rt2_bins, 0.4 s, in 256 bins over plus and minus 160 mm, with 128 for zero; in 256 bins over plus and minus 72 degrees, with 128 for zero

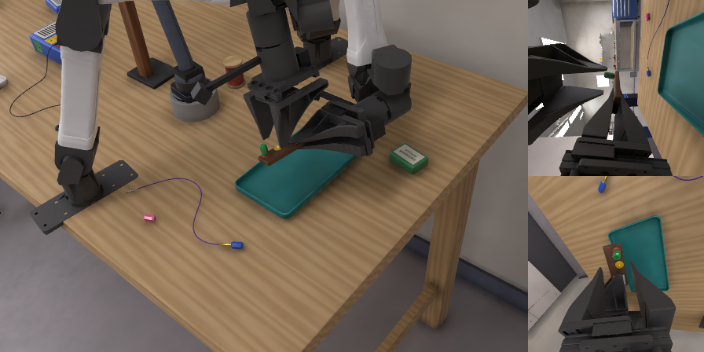R 331 -51 943, 24 -1 -97, -97 5 -24, 46. L 340 -14 913, -7 -100 -1, 24 0 -97, 7. Camera 902 -471 1533, -60 41 -69, 64 76 -10

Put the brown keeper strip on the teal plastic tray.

0 130 129 120 129 128 129 99 128 128 128 128 128 128 255
